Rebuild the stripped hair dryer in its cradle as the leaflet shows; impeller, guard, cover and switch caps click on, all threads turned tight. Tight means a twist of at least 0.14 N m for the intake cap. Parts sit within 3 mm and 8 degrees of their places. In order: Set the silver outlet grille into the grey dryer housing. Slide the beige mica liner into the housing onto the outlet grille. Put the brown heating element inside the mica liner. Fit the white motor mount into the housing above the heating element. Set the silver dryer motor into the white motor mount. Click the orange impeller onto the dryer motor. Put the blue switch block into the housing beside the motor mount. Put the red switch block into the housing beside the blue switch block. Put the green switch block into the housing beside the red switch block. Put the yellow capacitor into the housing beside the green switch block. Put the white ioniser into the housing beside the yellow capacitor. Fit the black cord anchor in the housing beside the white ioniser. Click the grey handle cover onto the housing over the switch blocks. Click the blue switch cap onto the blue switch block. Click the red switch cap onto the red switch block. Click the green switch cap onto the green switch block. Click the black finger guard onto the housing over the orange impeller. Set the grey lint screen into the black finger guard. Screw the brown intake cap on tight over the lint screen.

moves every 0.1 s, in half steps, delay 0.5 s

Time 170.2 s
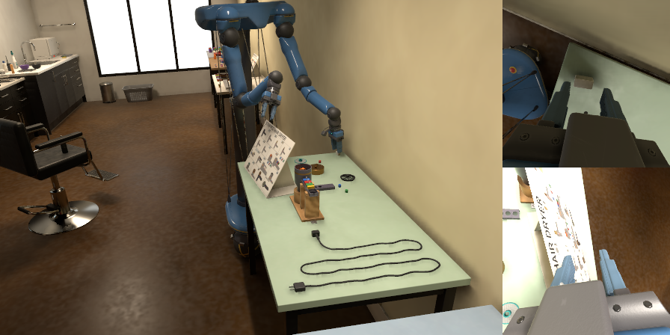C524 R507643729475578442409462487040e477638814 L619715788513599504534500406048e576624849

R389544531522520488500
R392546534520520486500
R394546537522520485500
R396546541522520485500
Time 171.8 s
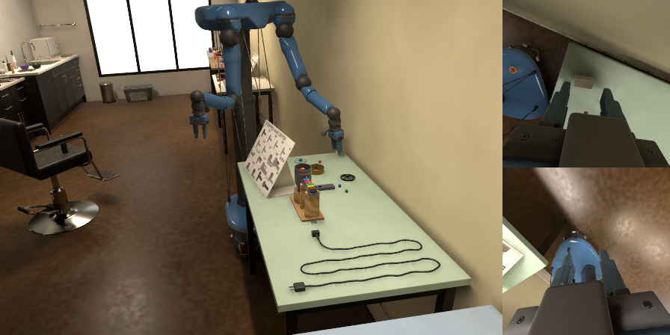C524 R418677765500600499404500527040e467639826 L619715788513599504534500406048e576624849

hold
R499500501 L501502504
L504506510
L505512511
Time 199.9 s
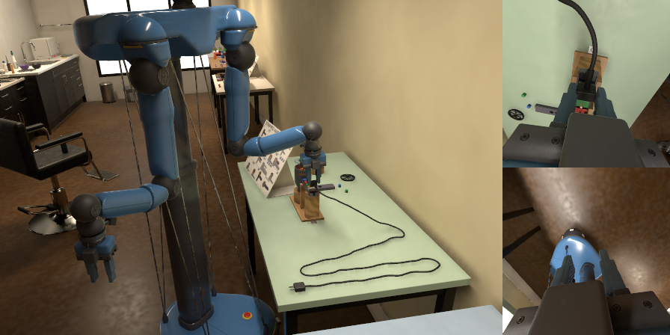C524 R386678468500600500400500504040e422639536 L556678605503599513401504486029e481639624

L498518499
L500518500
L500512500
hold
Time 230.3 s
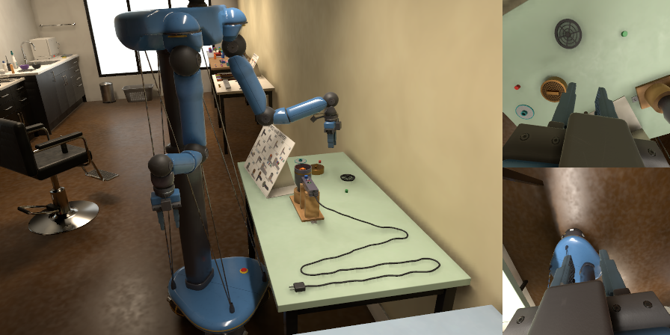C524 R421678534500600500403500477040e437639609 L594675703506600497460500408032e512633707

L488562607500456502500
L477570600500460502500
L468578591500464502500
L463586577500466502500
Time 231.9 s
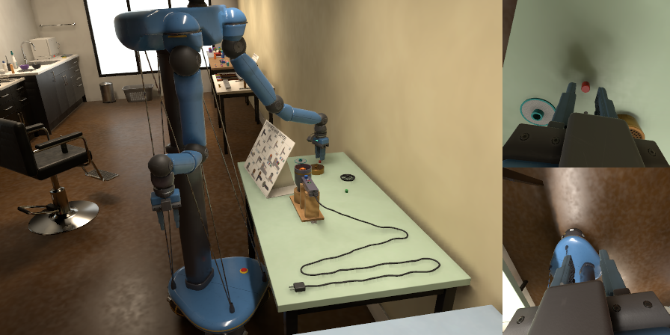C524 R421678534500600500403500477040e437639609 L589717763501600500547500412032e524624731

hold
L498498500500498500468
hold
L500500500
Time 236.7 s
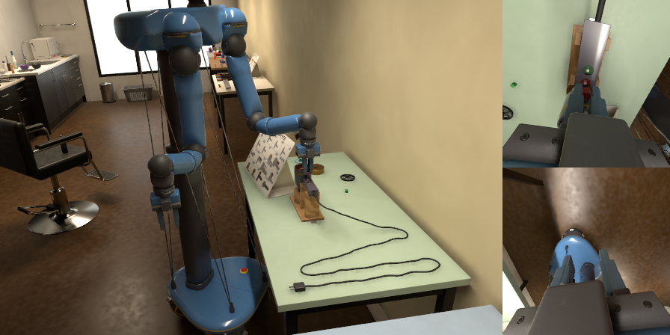C524 R421679534500600500403500477040e437639609 L553676626500600501401500486013e500633684

L502520500
L500516502
L500514502
L500508500
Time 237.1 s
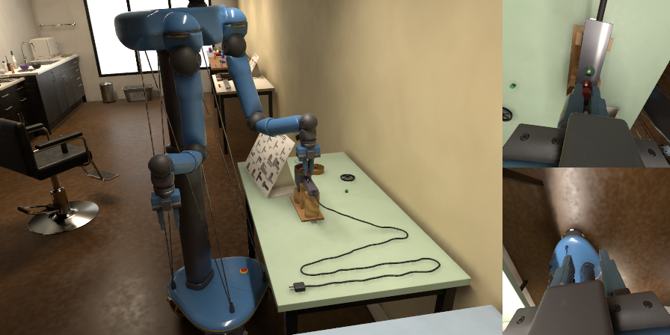C524 R421678534500600500403500477040e437639609 L553679626500600500401500486013e500633685

hold
hold
hold
L500508500
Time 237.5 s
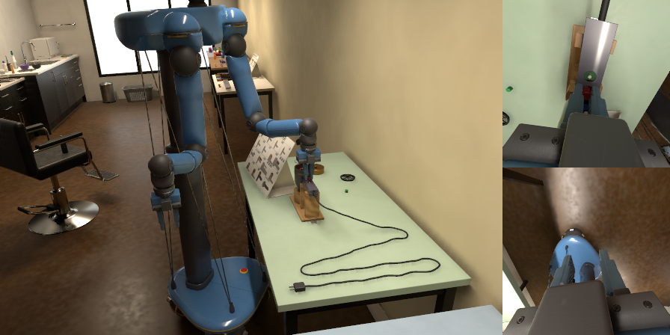C524 R421678534500600500403500477040e437639609 L553683626500600500401500486013e500633685

L500516500
hold
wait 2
L502502502
L502490502
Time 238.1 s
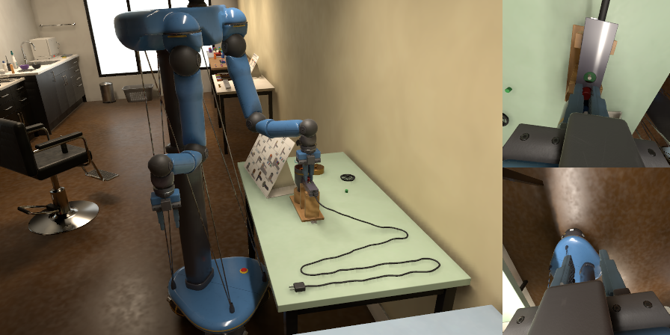C524 R421678534500600500403500477040e437639609 L553683626500600500401500486013e500633685

L502488500
L500492500
hold
hold
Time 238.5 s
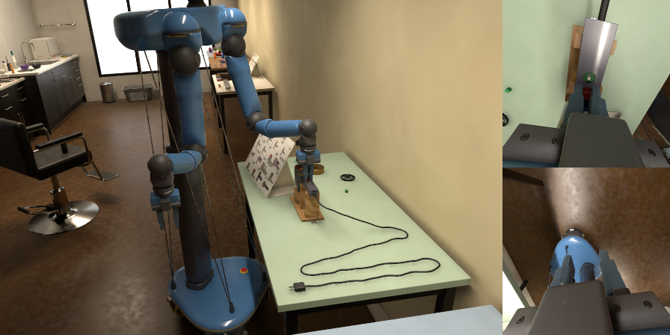C524 R421679534500600500403500477040e437640609 L553683626500600500401500486013e500634685

hold
L500502498
L500506498500500500510
L500506500500500500509
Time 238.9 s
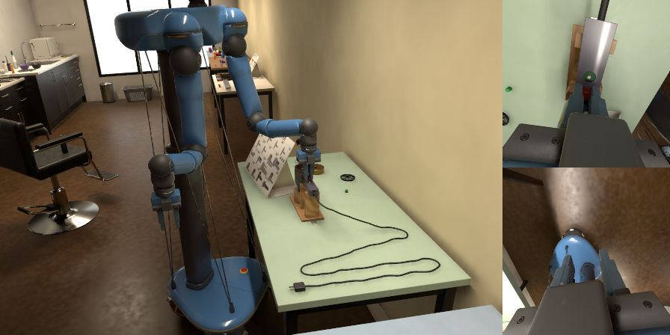C524 R421679534500600500403500477040e437640609 L553682626500600500401500486013e500634685

hold
hold
hold
hold
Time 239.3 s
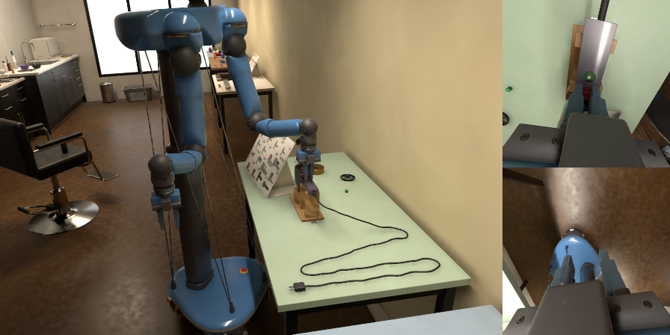C524 R421678534500600500403500477040e437639609 L553683626500600500401500486013e500633685

hold
hold
L502476502500502500500
L511454507500508500510
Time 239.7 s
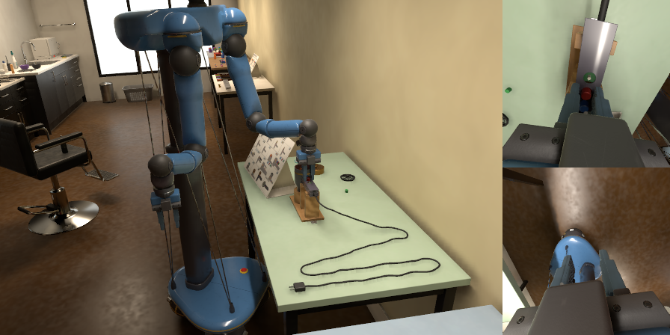C524 R421678534500600500403500477040e437639609 L553683626500600500401500486022e500633685

L539452519496522500500
L567462535494540500500
L582486556492556501500
L585512572488568503500
L578532581488572505500
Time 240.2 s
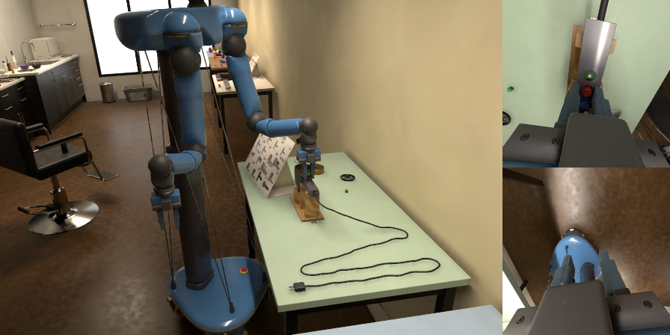C524 R421678534500600500403500477040e437639609 L554678627500600500401500489022e501633685

L568540581490568503500
L557532572492552503500
L544520557496534500500
L524508532498518500500
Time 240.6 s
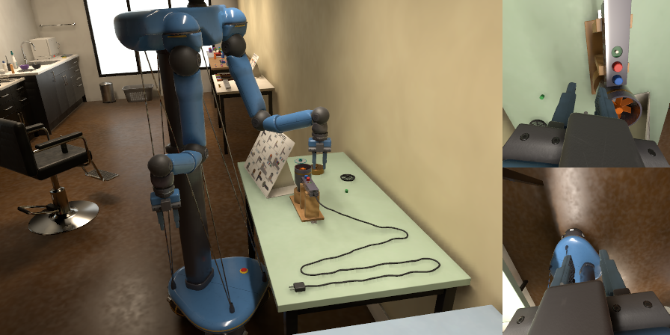C524 R421679534500600500403500477040e437639609 L571675638497600493404499529032e508631688

hold
L500500500
hold
B500499499
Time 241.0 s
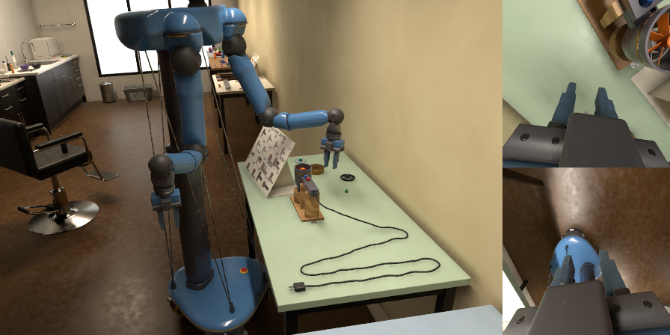C524 R421678534500600500403500477040e437639609 L584682654491599489423500564032e516629692

B502496490
B505490473
B508484457
B510480447
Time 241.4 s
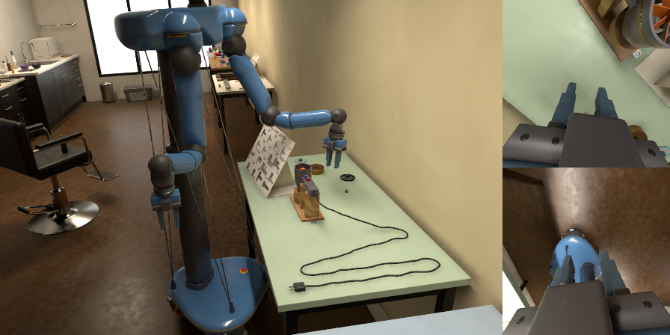C524 R421678534500600500403500477040e437639609 L585682655490599489425500566032e517629693

B511479442
B510480445
B508484456
B505490473
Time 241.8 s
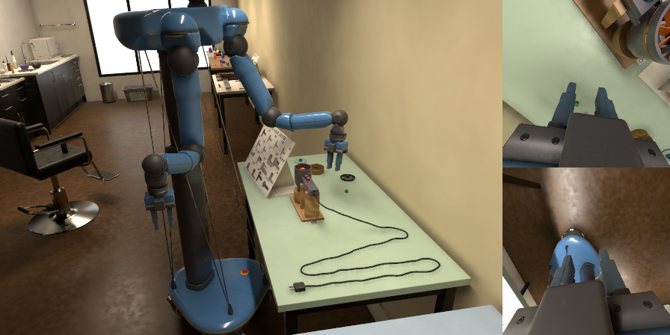C524 R414678533500600500401500483040e435639607 L585682645490599489429501570032e518629687

B502497489
hold
hold
hold
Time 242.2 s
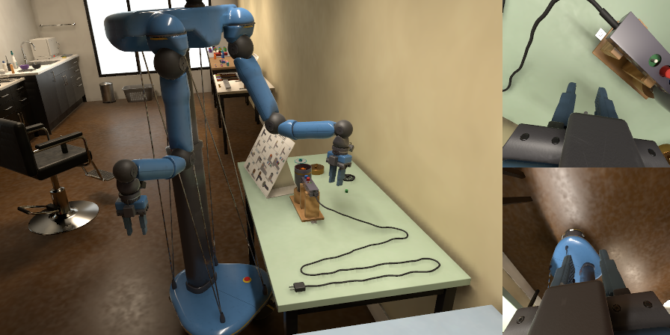C524 R390679526500600501400500501040e424639597 L578683606488599492443500582032e521629659

hold
hold
hold
hold
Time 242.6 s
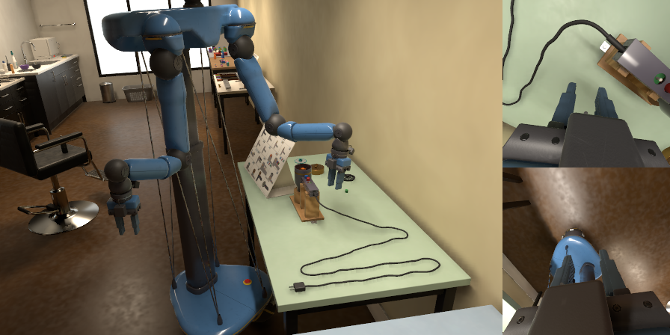C524 R388678528500600500400500503040e423639596 L577682604488599492444500583032e521629657

hold
hold
L516514528500496500500
L534530556500490500500
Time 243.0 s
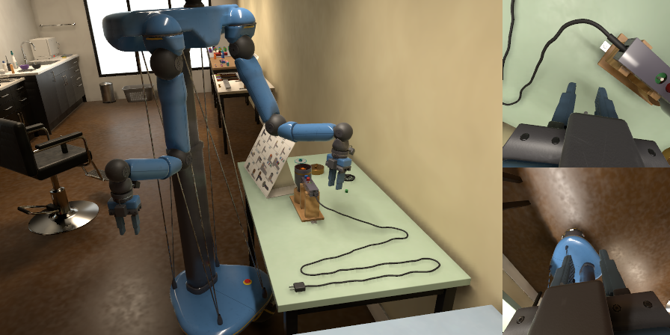C524 R388679527500600501400500503040e423639597 L577682603488599492444500583032e521629657

L547540575500484500500
L554544583500478500500
L558546588500474500500
L558544590502472499500
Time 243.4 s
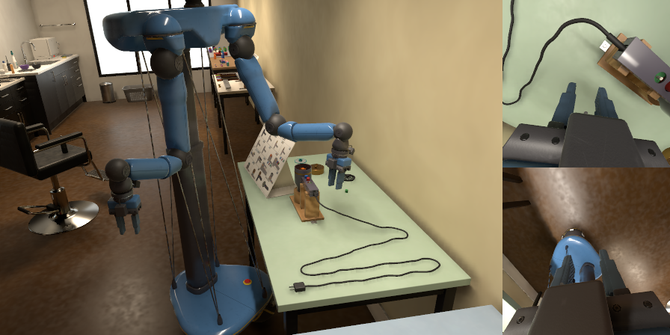C524 R388678528500600500400500503040e423639597 L579684606488599492443500582032e521629658

L556544591502472499500
L554542591499470498500
L549540595499470498500
L542538600502472499500
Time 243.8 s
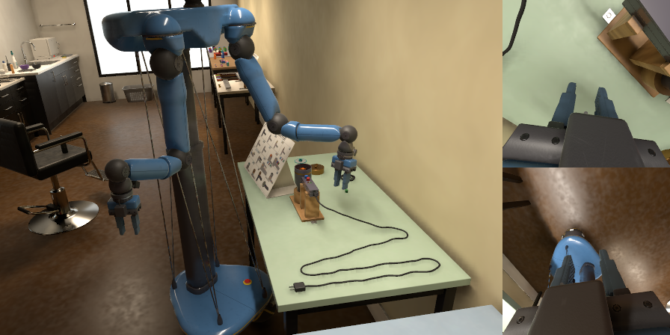C524 R388678528500600500400500503040e423639597 L590693624489599490431500572032e525629665

L531538603502474499500
L517538600501478497500
L505544576501484497500
L497546547502488499500
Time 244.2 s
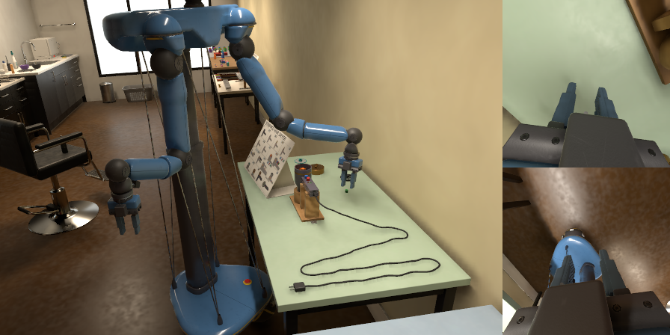C524 R388678528500600500400500503040e423639597 L602703645492599487416500555032e532627672

L496528520
L498508505
hold
hold
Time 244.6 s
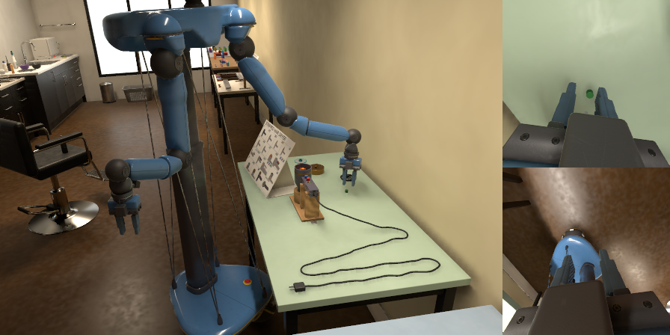C524 R388678528500600500400500503040e423639597 L607712665494599487408500540032e536626679

L499508498
L499518496
L499522498
L502520499
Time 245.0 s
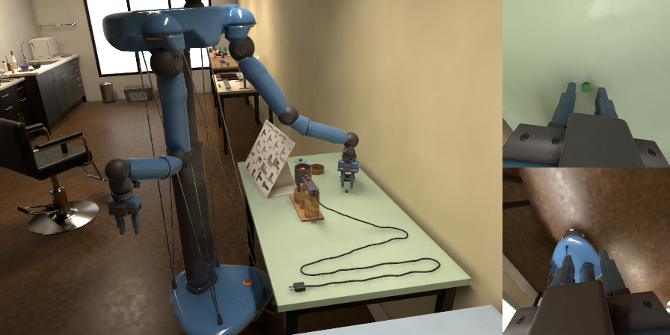C524 R388678528500600500400500503040e423639597 L606716668494599487407500538032e537625680

L502512499
hold
hold
L498498501499500498468
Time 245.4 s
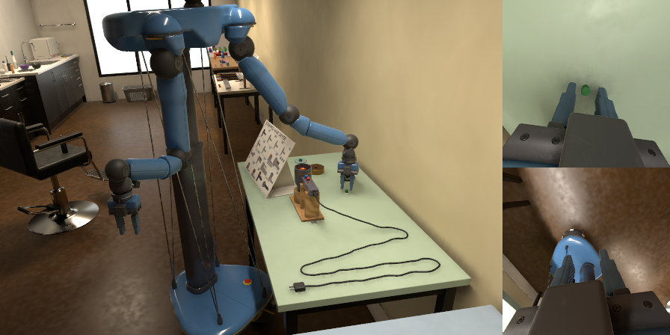C524 R388678528500600500400500503040e423639597 L606719668494599487407500538032e538624680

hold
hold
hold
hold
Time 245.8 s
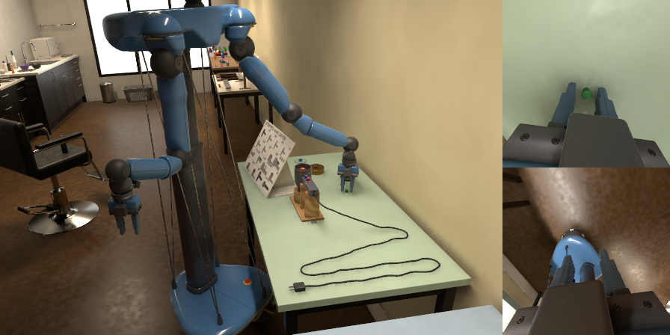C524 R388678528500600500400500503040e423639597 L606721668494599487407500538032e541622679

hold
L500494500
L500470500
L500450500
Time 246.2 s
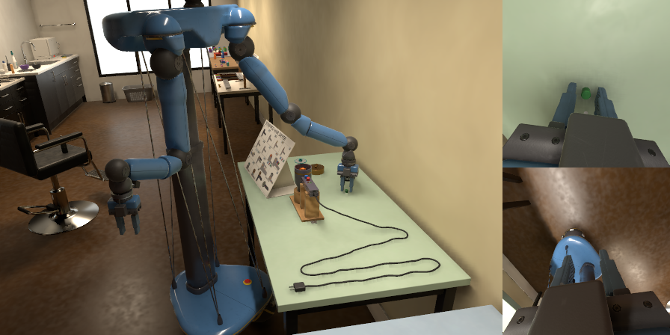C524 R388678528500600500400500503040e423639597 L606721668495599487407501538016e540623680

L498462501
hold
hold
hold
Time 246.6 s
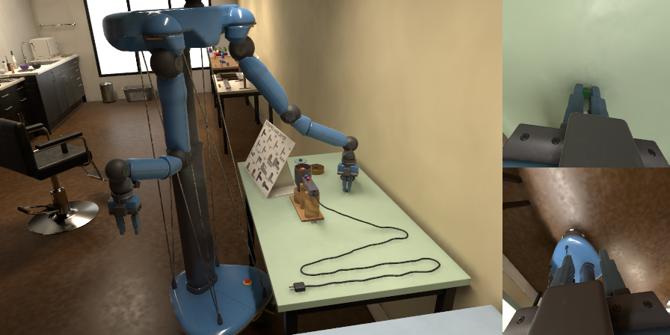C524 R388678528500600500400500503040e423639597 L606718668495599487407500538013e537625680

hold
hold
L500500500
L502500499
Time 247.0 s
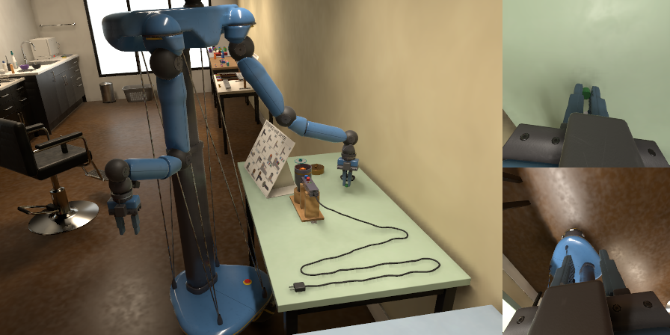C524 R388678528500600500400500503040e423639597 L606713668495599487407501538013e534626680

hold
hold
L507478483500496500500
L510454463500492500500
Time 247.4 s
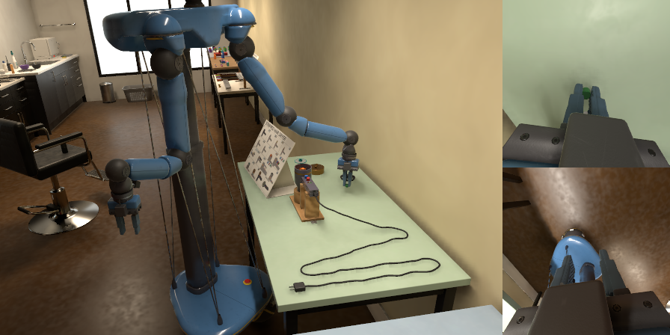C524 R388678528500600500400500503040e423639597 L606714668495599487407500538013e535626680

L505436439501490502500
L493428424499486503500
L475426422498482501500
L460428425500480500500
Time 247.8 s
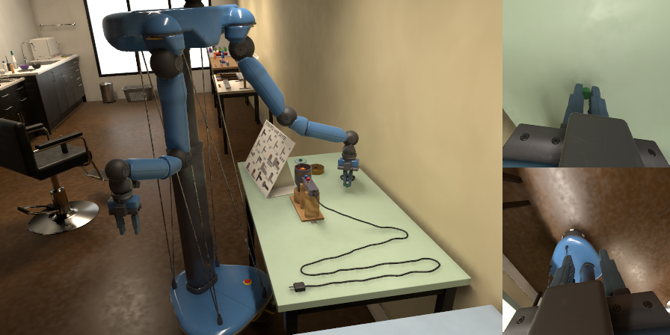C524 R388678528500600500400500503040e423639597 L607712666496599487407501536013e535626679

L443432431501480502500
L432438437499478503500
L421446442498478501500
L414450447498478501500
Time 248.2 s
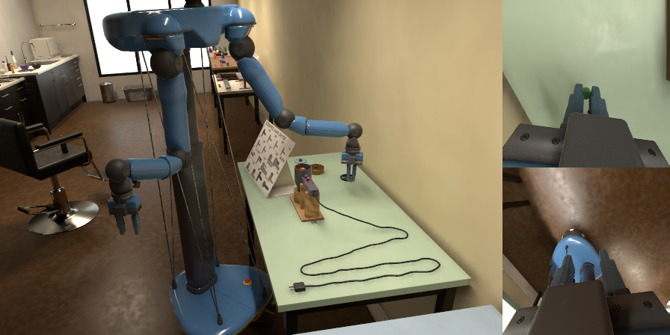C524 R388678528500600500400500503040e423639597 L606697651497599486403500526013e529629675

L409458451499478503500
L404466453499480503500
L398476456501482502500
L397486459501482502500
